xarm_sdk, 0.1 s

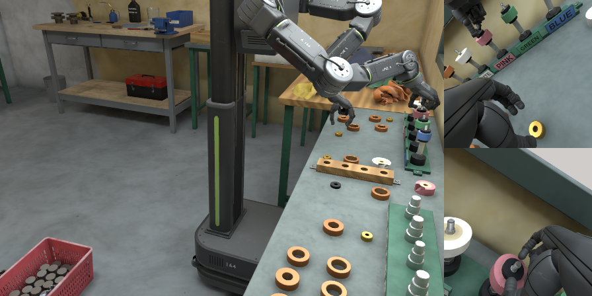R 611 44 124, 1 22 -98, 100 -1 1, 19, tips 15 17 91, 14 59 92, 5 37 53, -9 36 47, -18 35 43. L 348 -6 55, -1 -1 -100, -97 -25 1, 38, tips 13 -14 104, 20 -65 105, 5 -65 105, -8 -34 55, -18 -33 50. Base. Camera 442 -1351 563, -35 83 -43, 92 39 0
right.set_servo_cartesian([611.2, 43.6, 123.5, 179.6, -12.7, 89.6])
right.set_gripper_position(198)
right.move_thumb(15.0, 17.1, 90.9)
right.move_index(14.1, 59.4, 92.1)
right.move_middle(5.3, 37.5, 53.3)
right.move_ring(-8.6, 36.0, 46.7)
right.move_little(-18.4, 35.4, 42.9)
left.set_servo_cartesian([348.1, -5.6, 54.8, 179.6, -0.3, -75.5])
left.set_gripper_position(403)
left.move_thumb(12.6, -13.9, 104.4)
left.move_index(20.0, -64.7, 105.4)
left.move_middle(5.2, -64.7, 105.3)
left.move_ring(-8.3, -33.7, 55.5)
left.move_little(-18.2, -32.9, 50.4)
base.move(0.0, 0.0, 0.0)

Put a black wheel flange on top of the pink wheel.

right.set_servo_cartesian([598.7, 19.5, 150.7, 179.6, -12.7, 89.7])
right.set_gripper_position(275)
right.move_thumb(14.0, 12.1, 90.9)
right.move_index(13.1, 66.4, 92.1)
right.move_middle(5.3, 36.5, 58.2)
right.move_ring(-8.9, 35.3, 47.0)
right.move_little(-18.3, 35.5, 44.9)
left.set_servo_cartesian([347.9, -5.3, 54.9, 179.6, -0.2, -75.5])
left.set_gripper_position(407)
left.move_thumb(12.6, -14.1, 104.8)
left.move_index(20.2, -64.0, 105.6)
left.move_middle(5.2, -64.6, 105.3)
left.move_ring(-8.1, -33.8, 56.1)
left.move_little(-17.9, -32.2, 49.9)
base.move(-0.2, -0.1, 0.0)
